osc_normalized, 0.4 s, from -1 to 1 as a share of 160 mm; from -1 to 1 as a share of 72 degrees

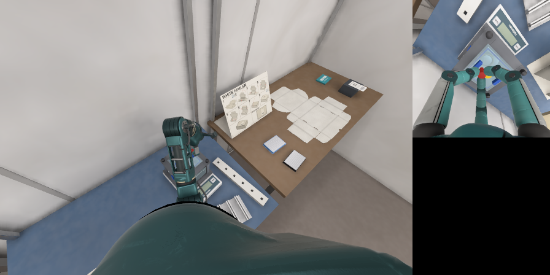R 485 -81 255, 2 1 -100, -63 78 0, 11, tips 0 -13 152, 13 7 152, -12 7 152. Base. Camera 100 -22 876, 56 -18 -81, -30 -95 0

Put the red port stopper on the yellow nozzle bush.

[-0.017, 0.224, -0.092, 0.004, 0.001, 0.023, 1.00, 0.000, 0.000, 0.000, 0.000, 0.000, 0.000, 0.000, 0.000, 0.000, 0.000, 0.000, 0.000]
